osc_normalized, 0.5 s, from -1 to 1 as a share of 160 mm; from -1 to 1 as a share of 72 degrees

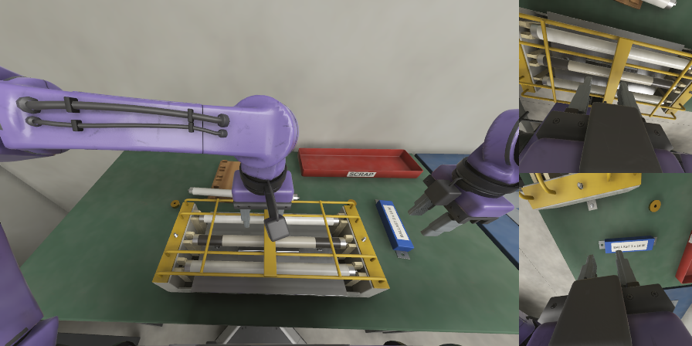R 319 -354 149, 0 0 -100, 100 -2 0, 38. L 317 -5 161, 0 1 -100, -1 -100 -1, 50. Base. Head 0 46. Camera 130 -1 489, 70 0 -72, 0 -100 0

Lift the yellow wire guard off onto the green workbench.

[0.000, 0.000, 0.000, 0.000, 0.000, 0.000, 0.20, -0.019, -0.029, -0.285, 0.000, 0.000, 0.000, -0.06, 0.000, 0.000, 0.000, 0.000, 0.000]
